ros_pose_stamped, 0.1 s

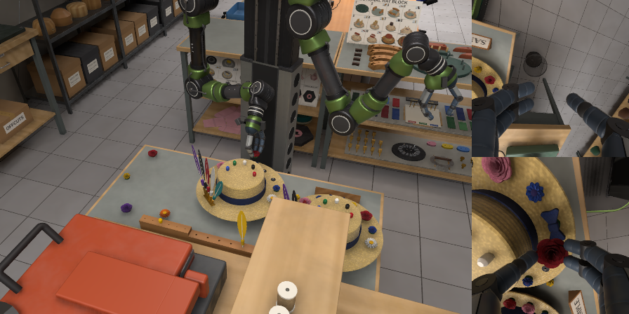R 234 115 133, 15 13 -98, -99 -1 -16, 31, tips 0 -24 145, 12 25 146, -12 24 146. L 84 691 411, 1 26 -97, -40 89 23, 40, tips 0 29 146, 12 -28 146, -12 -28 146. Base. Camera 1324 677 1086, -67 -40 -62, -51 86 -1
right_pose: {position: {x: 0.2342, y: 0.1148, z: 0.1334}, orientation: {x: -0.712, y: 0.694, z: -0.009, w: 0.102}}
right_gripper: {position: 0.0313}
right_thumb: {thumb_x: 0.0000, thumb_y: -0.0240, thumb_z: 0.1447}
right_index: {index_x: 0.0115, index_y: 0.0251, index_z: 0.1463}
right_middle: {middle_x: -0.0115, middle_y: 0.0237, middle_z: 0.1465}
left_pose: {position: {x: 0.0844, y: 0.6913, z: 0.4109}, orientation: {x: -0.203, y: 0.970, z: 0.127, w: 0.031}}
left_gripper: {position: 0.0396}
left_thumb: {thumb_x: 0.0000, thumb_y: 0.0289, thumb_z: 0.1456}
left_index: {index_x: 0.0115, index_y: -0.0277, index_z: 0.1464}
left_middle: {middle_x: -0.0115, middle_y: -0.0279, middle_z: 0.1464}
base: {forward: 0.0000, left: 0.0000, turn_left: 0.000}

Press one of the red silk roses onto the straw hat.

right_pose: {position: {x: 0.2505, y: 0.1876, z: 0.1218}, orientation: {x: -0.751, y: 0.659, z: -0.002, w: 0.031}}
right_gripper: {position: 0.0164}
right_thumb: {thumb_x: 0.0000, thumb_y: -0.0096, thumb_z: 0.1405}
right_index: {index_x: 0.0115, index_y: 0.0135, index_z: 0.1432}
right_middle: {middle_x: -0.0115, middle_y: 0.0118, middle_z: 0.1434}
left_pose: {position: {x: 0.0845, y: 0.6914, z: 0.4107}, orientation: {x: -0.203, y: 0.970, z: 0.126, w: 0.031}}
left_gripper: {position: 0.0395}
left_thumb: {thumb_x: 0.0000, thumb_y: 0.0287, thumb_z: 0.1458}
left_index: {index_x: 0.0115, index_y: -0.0280, index_z: 0.1464}
left_middle: {middle_x: -0.0115, middle_y: -0.0282, middle_z: 0.1465}
base: {forward: 0.0001, left: 0.0000, turn_left: 0.000}
